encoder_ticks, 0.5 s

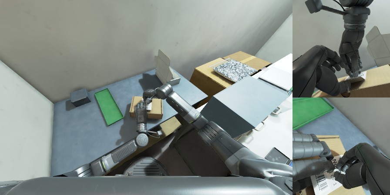R joints 39 17 -47 88 38 -64 6, 508 -7 88, 1 8 -100, 76 65 6, 6, tips 17 36 123, 21 56 124, 4 57 124, -13 60 122, -28 63 110. L joints 7 12 -57 93 89 59 -67, 451 6 107, 89 -13 -45, -46 -19 -87, 33, tips 15 -19 125, 21 -67 125, 4 -67 125, -12 -68 122, -28 -70 109. Torso joints 396. Base. Head 0 50. Camera 67 -1 664, 64 0 -77, 0 -100 0
2489,2238,1514,3054,2480,1323,2116,6,17,36,123,21,56,124,4,57,124,-13,60,122,-28,63,110,2130,2186,1394,3106,3064,2714,1284,33,15,-19,125,21,-67,125,4,-67,125,-12,-68,122,-28,-70,109,396,0,0,2048,2048,2616

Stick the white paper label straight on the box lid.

2480,2238,1511,3042,2476,1336,2111,2,15,39,123,21,57,124,4,58,125,-13,60,122,-28,63,110,2077,2204,1388,3167,3057,2734,1322,37,14,-16,124,21,-69,125,4,-68,125,-12,-69,122,-28,-72,109,396,0,0,2048,2048,2616
